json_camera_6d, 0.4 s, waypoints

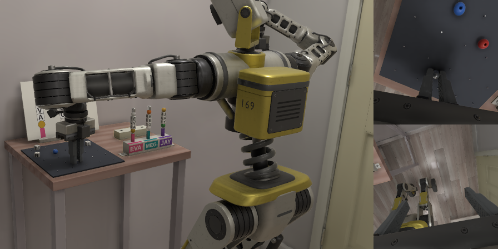R 232 -200 1549, -6 96 28, 79 -13 60, 110. L -336 104 1306, -6 96 28, 58 -19 79, 12. Base. Camera 501, 6 -96 -28
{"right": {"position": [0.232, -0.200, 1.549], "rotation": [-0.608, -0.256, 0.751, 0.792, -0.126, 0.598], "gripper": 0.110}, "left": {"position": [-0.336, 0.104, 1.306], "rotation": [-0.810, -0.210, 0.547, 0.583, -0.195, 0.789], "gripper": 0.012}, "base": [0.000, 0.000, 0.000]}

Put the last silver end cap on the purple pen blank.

{"right": {"position": [0.231, -0.200, 1.549], "rotation": [-0.609, -0.256, 0.751, 0.791, -0.127, 0.598], "gripper": 0.110}, "left": {"position": [-0.333, 0.082, 1.301], "rotation": [-0.811, -0.209, 0.547, 0.583, -0.196, 0.789], "gripper": 0.000}, "base": [0.000, 0.000, 0.000]}
